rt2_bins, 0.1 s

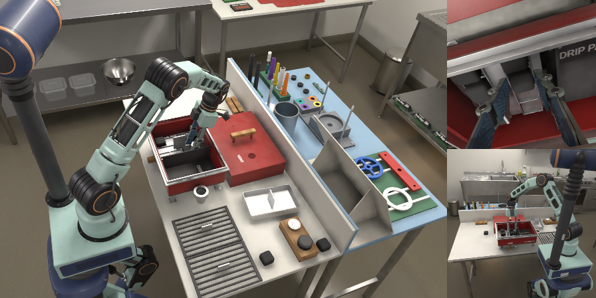R 408 296 901, -34 0 -94, -1 -100 0, 44. Base. Camera 68 -723 1940, 30 65 -70, 93 -37 6

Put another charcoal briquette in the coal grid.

0 129 129 146 128 128 128 174 128 128 128
